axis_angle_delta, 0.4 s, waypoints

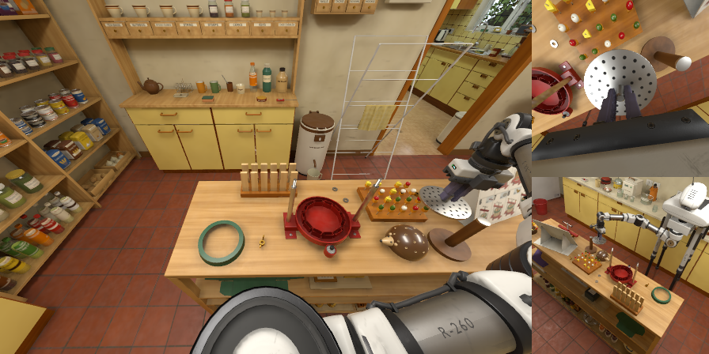R 600 -561 247, 0 0 -100, -26 -97 0, 15. Base. Head 0 44. Camera 253 0 666, 72 0 -70, 0 -100 0

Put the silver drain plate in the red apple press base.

position: -6.0 12.6 -3.4; rotation: 0.10 -0.04 0.99 3.7; gripper: 0.6
